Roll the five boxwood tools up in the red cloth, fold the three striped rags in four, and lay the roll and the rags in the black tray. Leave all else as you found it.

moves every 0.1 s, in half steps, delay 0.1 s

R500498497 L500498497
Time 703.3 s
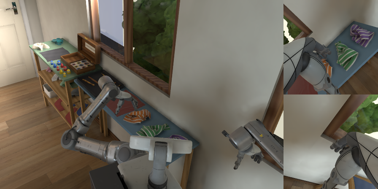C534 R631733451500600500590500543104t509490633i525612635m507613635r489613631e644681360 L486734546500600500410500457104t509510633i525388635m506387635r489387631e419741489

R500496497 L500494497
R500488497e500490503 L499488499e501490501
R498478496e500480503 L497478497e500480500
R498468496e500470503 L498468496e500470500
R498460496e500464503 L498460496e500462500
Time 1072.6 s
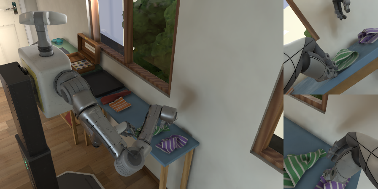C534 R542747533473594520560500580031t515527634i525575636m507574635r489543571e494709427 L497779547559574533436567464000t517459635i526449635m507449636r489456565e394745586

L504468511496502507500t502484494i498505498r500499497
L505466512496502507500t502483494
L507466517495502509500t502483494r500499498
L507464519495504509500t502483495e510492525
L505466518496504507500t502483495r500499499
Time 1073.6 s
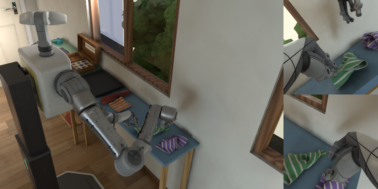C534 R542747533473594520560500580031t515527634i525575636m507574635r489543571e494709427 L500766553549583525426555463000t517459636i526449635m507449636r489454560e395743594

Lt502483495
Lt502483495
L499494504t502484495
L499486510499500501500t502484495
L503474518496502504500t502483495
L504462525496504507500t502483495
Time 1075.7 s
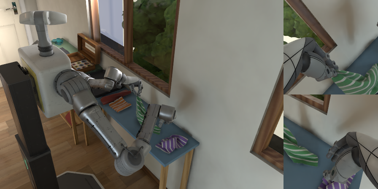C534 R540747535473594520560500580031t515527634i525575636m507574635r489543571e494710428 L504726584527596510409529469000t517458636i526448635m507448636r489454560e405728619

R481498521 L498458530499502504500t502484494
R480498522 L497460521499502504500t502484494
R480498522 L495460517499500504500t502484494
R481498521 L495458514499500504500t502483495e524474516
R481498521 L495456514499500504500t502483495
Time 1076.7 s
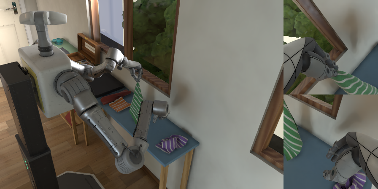C534 R532747545473594520560500580031t515527634i525575636m507574635r489543571e494715435 L503706594520598507407522470000t517458636i526448635m507448636r489454560e414717627

R493498507 L496484504t502483495
L497490503t502483495
Lt502484495
Lt502484494
Lt502484494
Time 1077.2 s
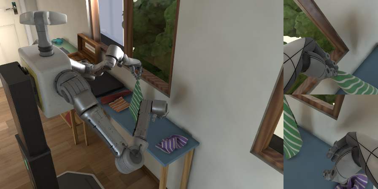C534 R531747547473594520560500580031t515527634i525575636m507574635r489543571e494716436 L503703595520598507407521470000t517458636i526448635m507448636r489454560e416715628

Lt502484494
Lt502483495
Lt502483495
Lt502483495
Lt502484495
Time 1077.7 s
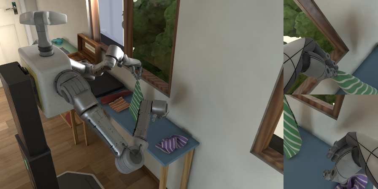C534 R531747546473594520560500580031t515527634i525575636m507574635r489543571e494716436 L503704595520598507407521470000t517458636i526448635m507448636r489454560e416715628

Lt502484494
Lt502484494
Lt502484494
Lt502484495
Lt502483495
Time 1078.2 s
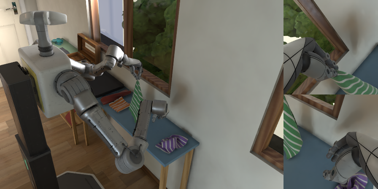C534 R531747546473594520560500580031t515527634i525575636m507574635r489543571e494716436 L503704595520598507407521470000t517459635i526448635m507449636r489454560e416715628

Lt502483495
Lt502483495
Lt502484495
Lt502484494
Lt502484494
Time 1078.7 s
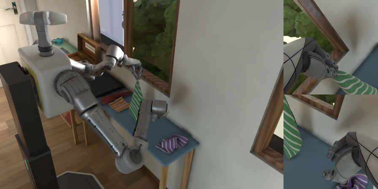C534 R531747546473594520560500580031t515527634i525575636m507574635r489543571e494716436 L503704595520598507407521470000t517458636i526448635m507448636r489454560e416715628

Lt502484494
Lt502484495
Lt502483495
Lt502483495
Lt502484495
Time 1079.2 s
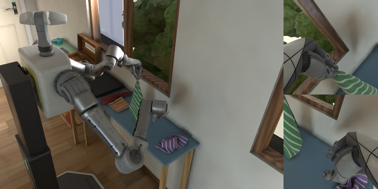C534 R531747546473594520560500580031t515527634i525575636m507574635r489543571e494716436 L503704595520598507407521470000t517458636i526448635m507448636r489454560e416715628

Lt502484494
Lt502484494
R497496503501500501500 L497498500500502500500t502484495
R498494506501502501500 L497498500500504500500t502484495
R498490511502504504500 L496498502500508500500t502483495
R498488517505504507500 L496498502500514500500t502484495
R501484523507504507500 L496498502500518500500t502484495
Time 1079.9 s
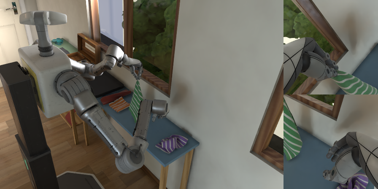C534 R531747548472593522561500579031t515527634i525575636m507574635r489543571e495717437 L503704595520598506406521473000t517458636i526448635m507448636r489454560e415715628

R502482525509506508500 L496496502500522500500t502484495
R500482527508506509500 L496496502499526499500t502484495
R500482530508506509500 L496496502499528499500t502484495
R501484533508508509500 L496496502500530500500t502484495
R498486533509508511500 L497496503500532500500t502484495
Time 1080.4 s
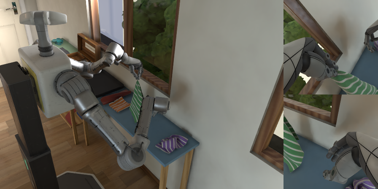C534 R532743555465589529565500576031t515527634i525575636m507574635r489543571e496718442 L503703595521598502402521493000t517458636i526448635m507448636r489454560e411714633

R496488531509508508500 L499496501499534499500t502484495
R496490529509506508500 L497496503499536499500t502484495
R495494527507506507500 L496496502499536499500t502484495
R490496529507506507500 L496496502499536499500t502484494
R488496532507508507500 L497496500500534500500t502484494
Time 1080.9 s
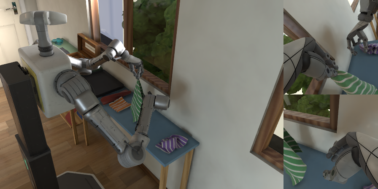C534 R531740563460583538570500572031t515527634i525575636m507574635r489543571e496722448 L503703595520598496405521523000t517458636i526448635m507448636r489454560e407711639

R488496535509508505500 L497496503500534500500t502484495
R487498536509508505500 L499498501499532501500t502484495
R485498538507506507500 L499496501497530500500t502484495
R482498538507506507500 L497496500499528499500t502484495
R484498536507508507500 L496498502500524500500t502484495
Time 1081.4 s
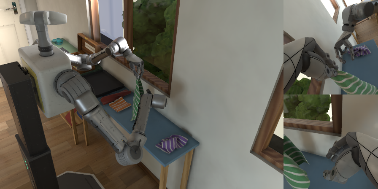C534 R528740572458578546574500567031t515527634i525575636m507574635r489543571e493727456 L503702595518598490416521550000t517458636i526448635m507448636r489454560e406705644

R484498534507508507500 L497498500500520500500t502484495
R486498531507506504500 L497496500500518500500t502484495
R487498526506504502500 L497496500500512500500t502484495
R489498522504504504500 L497498500500508500500t502484495
R491498516504504504500 Lt502484495
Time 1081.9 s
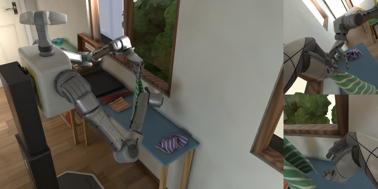C534 R525739581457573553578500563031t515527634i525575636m507574635r489543571e489732463 L503702595516598487426521564000t517458636i526448635m507448636r489454560e407702646

R492498512 L497498500t502484495
Lt502484495
Lt502484495
Lt502484495
Lt502484495
Lt502484495
Lt502484495
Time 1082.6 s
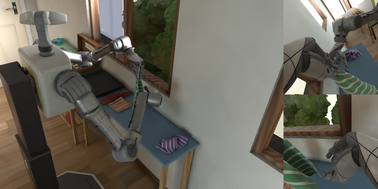C534 R524739584456571555579500562031t515527634i525575636m507574635r489543571e488734465 L503702595515598486427521566000t517458636i526448635m507448636r489454560e407702647

Lt502484494
Lt502484494
Lt502484495
Lt502484495
Lt502484495
Lt502484495
Lt502484495
R497500500 Lt502484495
R495504506 Lt502484495
R491508513 Lt502484495
R487514518 Lt502484495
R483518522 Lt502484495
R483520522 Lt502484495
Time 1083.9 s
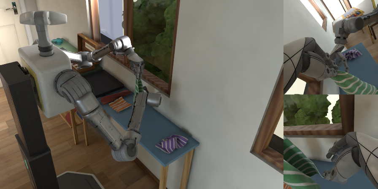C534 R523741586456571555579500562031t515527634i525575636m507574635r489543571e487735467 L503702595515598486427521566000t517458636i526448635m507448636r489454560e407702647

R484518521 Lt502484495
R484518518 Lt502484495
R485516516 Lt502484495
R487516515 Lt502484495
R488518513 Lt502484494
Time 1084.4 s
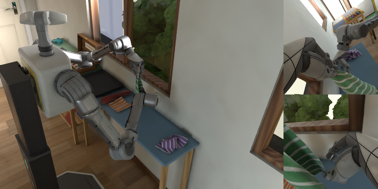C534 R519747592456571555579500562031t515527634i525575636m507574635r489543571e483738471 L503702595515598486427521566000t517458636i526448635m507448636r489454560e407702647

R487516512 Lt502484494
R488512511 Lt502484495
R492508506 Lt502484495
R495506503 Lt502484495
Lt502484495
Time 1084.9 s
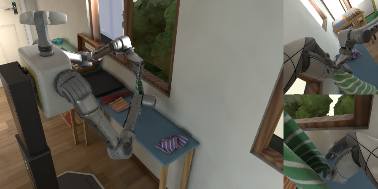C534 R516751595456571555579500562031t515527634i525575636m507574635r489543571e481739474 L503702595515598486427521566000t517458636i526448635m507448636r489454560e407702647

Lt502484495
Lt502484495
Lt502484495
Rt500503500i500497500m500498500 Lt502484495
R497498500t501505500i500494500m500496500 Lt502484495
R496498502t501505500i500494500 Lt502484495
Rt501504500i500494499m500496500 Lt502484495
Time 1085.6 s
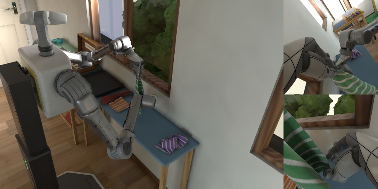C534 R516751595456571555579500562024t515530634i525571636m507571635r489543571e480739474 L503702595515598486427521566000t517458636i526448635m507448636r489454560e407702647

R497498503t501504500i500494499m500496500 Lt502484495
Rt501504500i500495500m500496500 Lt502484495
R497500500t501504500i500496500m500496500 Lt502484495
Rt501504500i500496500m500496500 Lt502484495
Rt501504500i500495500m500496500 Lt502484494
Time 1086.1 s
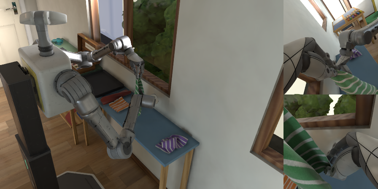C534 R516751596456571555579500562011t516537634i525563635m507565635r489543571e480740474 L503702595515598486427521566000t517458636i526448635m507448636r489454560e407702647

R497498500t501504500i500496500m500496500 Lt502484494
Rt501504500i500495500m500496500 Lt502484495
Rt501504500i500495500m500496500 Lt502484495
Rt501504500i500495500m500495500 Lt502484495
Rt501504500i500495499m500495500 Lt502484495
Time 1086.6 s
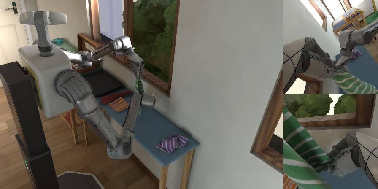C534 R516752596456571555579500562000t517542634i526556636m507559635r489543571e480740475 L503702595515598486427521566000t517458636i526448635m507448636r489454560e407702647

Rt501505500i500495499m500495500 Lt502484495
Rt501506500m500495500 Lt502484495
Rt501504499i499497499m500498499 Lt502484495
Rt501510497i498494498m500495497r500500499 Lt502484495
Rt502515495i497492497m499492496r500500497 Lt502484495
Rt502517495i497491497 Lt502484495
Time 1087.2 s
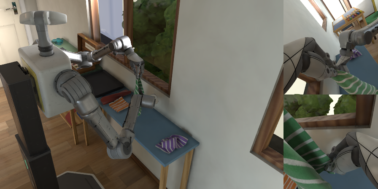C534 R516752596456571555579500562000t517542636i527555636m507556636r489543571e480740475 L503702595515598486427521566000t517458636i526448635m507448636r489454560e407702647

Rt502516495r500500497 Lt502484495
Rt502516495m499492496r500500497 Lt502484495
Rt502517494r500500497 Lt502484495
R501496496499500499500t502517494r500500497 L499500501t502484495
R507496493497500495500t502517494r500501497 L499502504500500497500t502484495
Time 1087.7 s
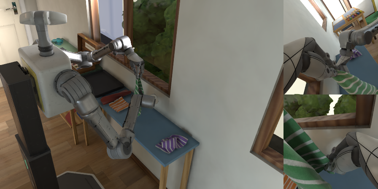C534 R516752596456571555579500562000t517542636i527554636m507556636r489544566e480740475 L503702595515598486427521566000t517458636i526448635m507448636r489454560e407702647

R512496489495500493500t502517494r500501497 L499504507501500496500t502484494
R513496488494498492500t502517494r500501497 L499506510501500496500t502484494
R518494486492498491500t502517494 L498506511501500496500t502484495
R519494485492500491500t502517494r500501498 L499508513500500494500t502484495
R519492485492500488500t502517494 L499508513501500493500t502484495
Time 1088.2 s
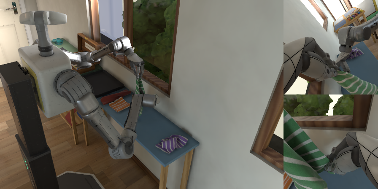C534 R519751593460576552578498562000t517542636i527553635m506555636r489545562e483738473 L503704597518597487428522566000t517458635i526448635m507448636r489454560e405703647

R519490485492498488500t502517494r500502499 L499508513501500493500t502484495
R520488483491498486500t502517494 L498508514501500493500t502484495
R520486483491498486500t502517494 L498510517501500493500t502484495
R520484483489498485500t502517494 L500510518501498493500t502484495
R519480482488498487500t502517494 L500512518501498493500t502484495
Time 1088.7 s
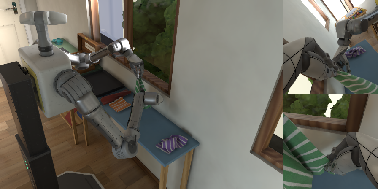C534 R526749589469584545577494564000t517542635i527553635m506555636r489547560e488735471 L504706601524596487430526566000t517458636i526448635m507448636r489454560e401706647

R517478483488498487500t502517494 L500512518501500493500t502484495
R519476485488498484500t502517494 L500512518502500491500t502484495
R518476486488498484500t502517494 L500512518502500491500t502484495
R516474488488498484500t502517494m500492496 L501512520502500491500t502484495
R513472488488498484500t502517495 L501512520502500491500t502484495
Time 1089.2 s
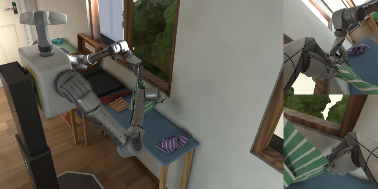C534 R531744584480591536575491566000t517542635i527553635m506555636r489547560e494730471 L504710606531594489431530566000t517458636i526448635m507448636r489454560e397709647

R512470489489498485500t502517495 L500512518502500491500t502484495
R512468489489498485500t502517494 L500512518499500492500t502484495
R511468491488498484500t502517494 L500512518499500492500t502484495
R507468495488498484500t502517494 L500512518502498491500t502484494
R507468495489498485500t502517495 L498510520502498491500t502484494
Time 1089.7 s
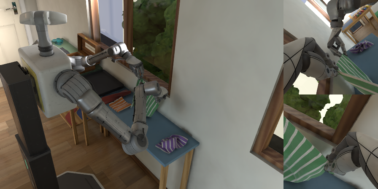C534 R536737581493596526572487568000t517542635i527553635m508555636r489547560e500725471 L506714612538592489434535566000t517458636i526448635m507448636r489454560e392711647

R505466497488498487500t502517495 L500510518501500493500t502484494
R503466497488498487500t502517494 L500510518501500493500t502484495
R501468499491498486500t502517494 L500510518501500493500t502484495
R501470499492498488500t502517494 L498508517501500493500t502484495
R500470500491498489500t502517495 L498508514502498494500t502484495
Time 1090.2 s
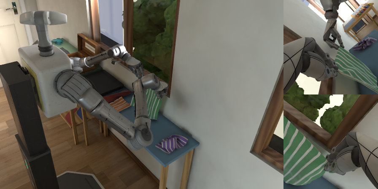C534 R538729581506599516569485571000t517542636i527553636m508555636r489547560e506720475 L506717617544589490436539566000t517458635i526448635m507447637r489454560e389714646

R499472501491498489500t502517495 L498508514502498494500t502484495
R499472501492498491500t502517495 L499508513501500496500t502484495
R499476501492498491500t502517495 L499506513501500496500t502484495
R497478503494500492500t502517494 L499504510501500496500t502484495
R496482502495500493500t502517494 L498504509t502484494
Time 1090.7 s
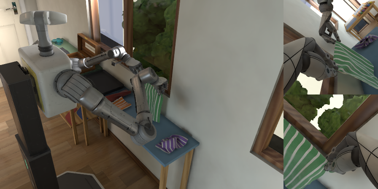C534 R538722581515598509566483573000t517543636i527554636m508556637r489547560e510715479 L507719620548587491438541567000t517458636i526448635m507446637r489454560e386715646

R497486500t502517495 L496502504500498497500t502484494
Rt502517495 Lt502484495
Rt502517495 L499498499t502484495
R500500497500500500500t502517494 Lt502484495
Rt502517494 Lt502484495
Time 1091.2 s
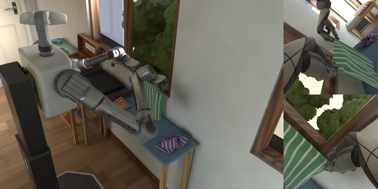C534 R538720582518598507566483573000t517543636i527555636m508556637r489547560e511714481 L507720621550586492438543566000t517458636i526448635m507446637r489454560e385716646

Rt502517494 Lt502484495
Rt502517495 Lt502484495
Rt502517495 Lt502484495
Rt502517495 Lt502484494
Rt502517494 Lt502484494
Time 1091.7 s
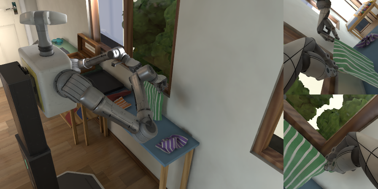C534 R538720582518598507566483573000t517543636i527555636m508556637r489547560e511714481 L507720622550586492438543566000t517457636i526448635m507446637r489454560e385716646

Rt502517494m498490495 Lt502485494
Rt502517494 Lt502484495
Rt502517494 Lt502484495
Rt502517494 Lt502484495
Rt502517494 Lt502484495
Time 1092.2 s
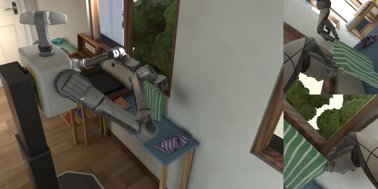C534 R538720582518598507566483573000t517543636i527554636m507556637r489547560e511714481 L507720621550586492438543566000t517458635i526448635m507446637r489454560e385716646

Rt502517495 Lt502484495
Rt502517495 Lt502484495
Rt502517495 Lt502484495
R501502499t502517494 L499500501501500501500t502484494
R507504501503498503500t502517494 L504504504503500503500t502484494
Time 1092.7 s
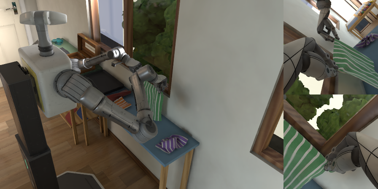C534 R538720582518598507566483573000t517543636i527554636m507556637r489547560e511714481 L507720621550586492438543566000t517457636i526448635m507446637r489454560e385716646

R514510505505498507500t502517494 L510508509507500504500t502485495
R520516507506498508500t502517494 L516514512512498505500t502484495
R519520509507498507500t502517495 L516518512512498505500t502484495
R516522506507498507500t502517495 L512520511509498502500t502484495
R507522501t502517495 L503520505507498501500t502485495
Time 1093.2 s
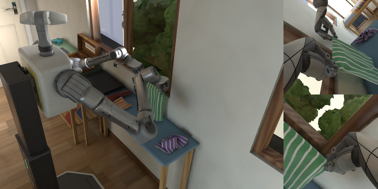C534 R541723584514599510566483574000t517543636i527554636m507556637r489547560e510715480 L511723624548588497437536568000t517457635i526448635m507445637r489454560e389714646

R497520495t502517494 L491522498506498500500t502485495
R487522488t502517494 L482522490504498498500t502485495
R479524481t502517494 L475524486503498497500t502485495
R473526479t502517494 L471526482503498497500t502485495
R472528478t502517495 L469526481504498496500t502485495
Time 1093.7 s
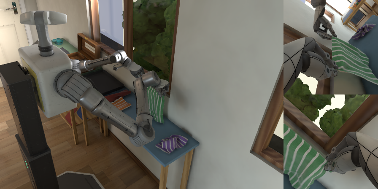C534 R540729583512599512566483574000t517543636i527554636m507556637r489547560e507718477 L509729623549587501436534569000t517457635i526448635m507445637r489454560e386717644

R472528478t502517495 L470528479505498497500t502485495
R473528476t502517495e481514473 L470530479504498498500t502485495
R473530476t502517494e481514473 L469530478t502485495
R472530475t502517494e479518473 L469530478501498499500t502485495
R469534475t502517494e474520472 L466532478503498497500t502485495
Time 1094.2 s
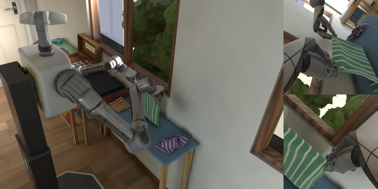C534 R533736578512598512566483574000t517543636i527555636m507556637r489547560e502723471 L502736618551586504436534569000t517457635i526448635m507445637r489454560e378724640

R469532475t502517494 L466532478t502485495
R469532475t502517495 L466532478504498498500t502485495
R470534473t502517495 L467534476t502485495
R470534473t502517495 L467534476503498497500t502485495
R470532476t502517494 L467534476503498497500t502485495
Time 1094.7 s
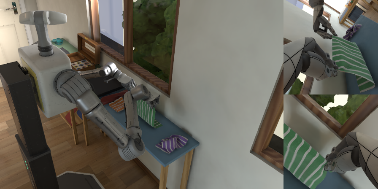C534 R526745572512598512566483573000t517543636i527555636m507556637r489547560e495728463 L495745612553585507436534569000t517457635i526448635m507445638r489454560e369731634

R470532476t502517494 L467534476504498496500t502485495
R470534473t502517494 L466534478505496497500t502485495
R469534475t502517494 L466534478505496497500t502485495e465526461
R470534476t502517494 L467534476t502485495e465524461
R470534476t502517495 L469534478503498497500t502485495
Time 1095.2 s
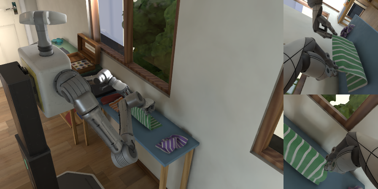C534 R518754566512599512566483574000t517543636i527554636m507556637r489547560e487732456 L487754606556582511436534569000t517457635i526448635m507445638r489454560e359737625

R470532476t502517495 L470530479t502485495
R469530475t502517495 L468530479t502485495
R469530475t502517494 L466530478t502485495
R469530475t502517494e470506471 L466530478t502485495
R470530473t502517494e470504471 L467530476t502485495
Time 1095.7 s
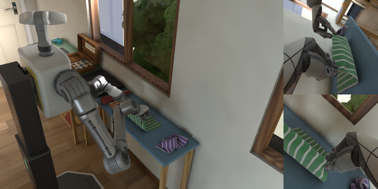C534 R511762560512598512566483574000t517543636i527555636m507556637r489547560e478735450 L480762600557581512436535569000t517457635i526448635m507445638r489454560e350741617

R470528473t502517494e469504472 L467528476t502485495
R469528475t502517495e467504474 L466526478t502485495
R470524476t502517495e469504475 L468522479t502485495
R472520478t502517495e473502476 L472518480t502485495
R475516477t502517494 L472516480t502485495
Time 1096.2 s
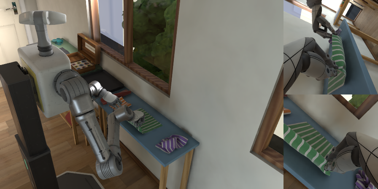C534 R503769554512599512566483574000t517543636i527555636m507556637r489547560e470736443 L472769594557581512436535569000t517457635i526448635m507445638r489454560e342743610

R475512477t502517494 L473512482t502485495
R475510477t502517494 L472510480t502485495
R472508478t502517494 L471508482t502485495
R473506479t502517495 L471508482t502485495
R475506480t502517495 L475506483t502485495
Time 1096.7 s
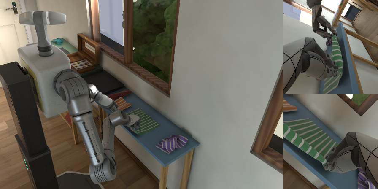C534 R497772549512599512566483574000t517543636i527554636m507556637r489547560e464737438 L465772589557581512436534569000t517457635i526448635m507445638r489454560e335743605

R479506481t502517495 L476506484t502485495
R481506483t502517494 L479504487t502485495
R485504487t502517494 L482504490t502485495
R488504489t502517494 L487502494t502485495
Rt502517494 Lt502485495
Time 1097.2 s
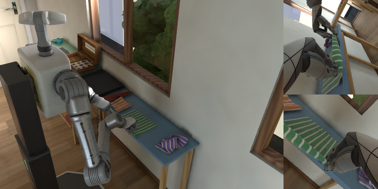C534 R492774545512599512565483574000t517543636i527555636m507556637r489547560e458736434 L460774585557581512436535569000t517457635i526448635m507445638r489454560e331743602

Rt502517495 L496500499t502485495
Rt502517495 Lt502485495
Rt502517495 Lt502485495
Rt502517494 Lt502485495
R501494499500502503500t502517494 L500494503t502485495
R506488502499502504500t502517494 L505488507500502503500t502485495
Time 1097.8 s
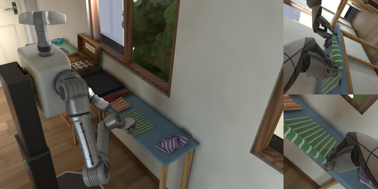C534 R491774545512599512566483574000t517543636i527555636m507556637r489547560e458736433 L460774584557581512436534569000t517457635i526448635m507445638r489454560e330743601

R513478509495502506500t502517494 L511478512498504506500t502485495
R524470516491502508500t502517495e553500534 L519470517495504506500t502485495e532496539
R528468520488504511500t502517495e562498542 L524468521493504507500t502485495e540494546
R528470520489504512500t502517495 L528468522492506509500t502485495e544490553
R528472520489504512500t502517494 L527470524492506509500t502485495
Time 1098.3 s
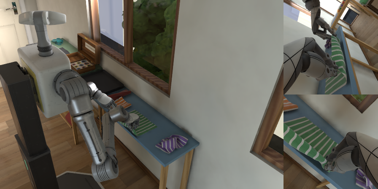C534 R496768548505600505569493572000t517543636i527555636m507556637r489547560e467737440 L464768588553584507437534570000t517457635i526448635m507445637r489454560e336742609

R528476520488504511500t502517494 L527474524492506509500t502485495
R531480522488504511500t502517494 L530480524489506509500t502485495
R535484523488504511500t502517494 L533484526488506511500t502485495
R535486523487504512500t502517495 L533486526488506511500t502485495
R535488523488506511500t502517495 L533488526491506510500t502485495
